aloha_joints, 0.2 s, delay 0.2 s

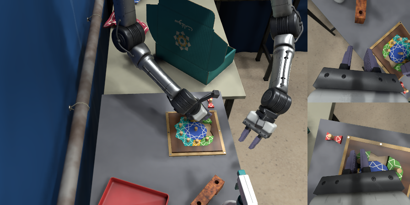R joints 9 1 -46 65 52 -61 93, 298 88 56, -24 61 -75, 93 37 0, 11. L joints 8 26 -28 81 52 -44 140, 484 201 123, 42 -48 -77, -75 -66 0, 32. Torso joints 746. Base. Camera 1063 -152 997, -66 2 -75, 3 100 0
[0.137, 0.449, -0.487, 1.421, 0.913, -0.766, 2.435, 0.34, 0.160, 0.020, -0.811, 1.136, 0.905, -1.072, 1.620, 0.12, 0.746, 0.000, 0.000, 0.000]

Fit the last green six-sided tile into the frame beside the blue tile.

[0.137, 0.449, -0.487, 1.421, 0.914, -0.767, 2.435, 0.34, 0.158, 0.018, -0.809, 1.132, 0.898, -1.067, 1.632, 0.00, 0.746, 0.000, 0.000, 0.000]
